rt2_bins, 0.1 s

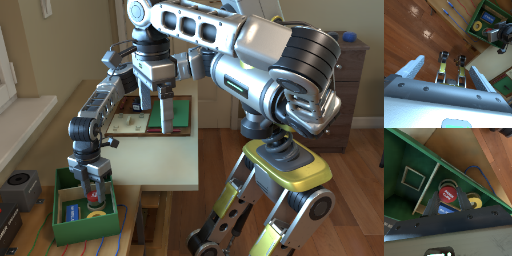R 496 -105 44, 0 0 -100, -58 82 0, 40. L 382 132 368, 0 0 -100, 0 -100 0, 110. Base. Camera 612 793 698, -38 -80 -46, -90 43 -2

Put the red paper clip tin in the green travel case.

0 127 128 127 129 130 128 185 128 128 128 128 128 128 0 128 128 128
